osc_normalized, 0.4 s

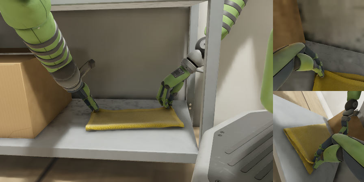R 619 -129 171, 34 -5 -94, 22 97 3, 1, tips 15 29 146, 23 45 145, 7 44 144. L 783 97 169, -9 -48 -87, -99 15 2, 0, tips 15 -33 146, 22 -42 143, 6 -47 145. Camera 46 469 498, 75 -58 -31, -62 -78 -3

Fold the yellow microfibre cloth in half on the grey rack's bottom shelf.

[0.010, -0.012, 0.065, 0.000, 0.000, 0.000, 0.39, -0.007, -0.201, 0.005, 0.017, 0.195, 0.022, 0.002, 0.158, 0.011, -0.008, 0.007, 0.068, 0.000, 0.000, 0.000, 0.37, -0.005, 0.220, 0.015, 0.017, -0.180, 0.026, 0.002, -0.177, 0.015]
